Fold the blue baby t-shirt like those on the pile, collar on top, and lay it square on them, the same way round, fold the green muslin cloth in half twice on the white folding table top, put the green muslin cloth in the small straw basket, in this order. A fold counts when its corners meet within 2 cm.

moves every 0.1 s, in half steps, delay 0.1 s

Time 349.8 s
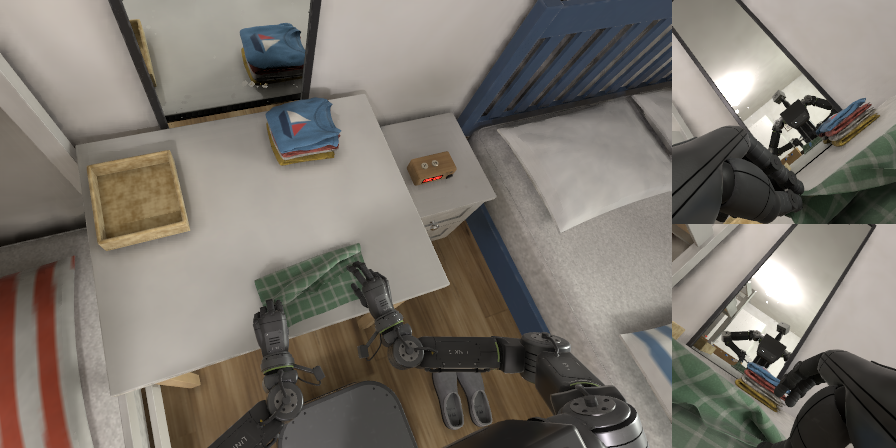C565 R542727317458562566481423561041t512512604i521566605m505566605r492534555l482533550e640706271 L498721298488569571518572433000t512467605i521459605m504461605r491464547l481465543e454691199

R482502502505498503500 L500490498
R488502501 L500492498
hold
hold
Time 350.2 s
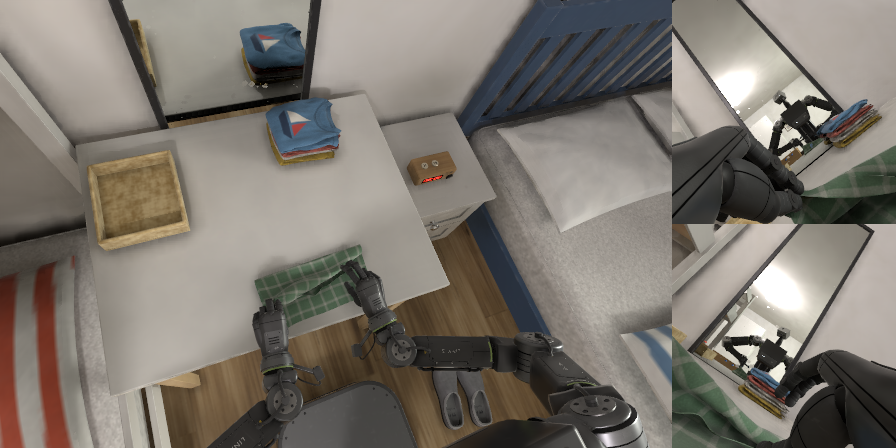C565 R538727317457560567481421559040t512513604i520565605m505566605r492534555l483533550e637708271 L497719297488569571518572433000t512467605i521459605m504461605r491464547l481465543e454690199

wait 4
R502500500
hold
hold
hold
L500496502
L497494507498500498500
L496490511496500499500
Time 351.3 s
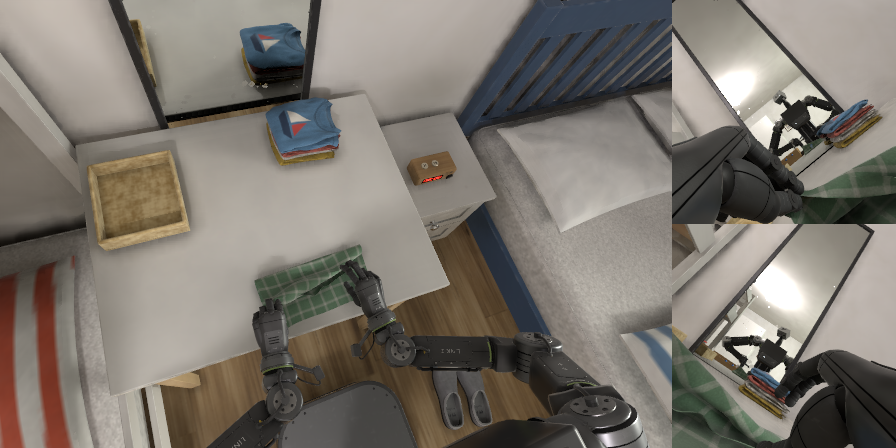C565 R538728317457560567481421559040t512513604i520565605m505566605r492534555l483533550e637708271 L497719298488569571518572433000t512467605i521459605m504461605r491464547l481465543e454690199

L493486516493500497500
L492484520491500498500
L491480525489500498500e489484525
L490478529489500496500e488484529
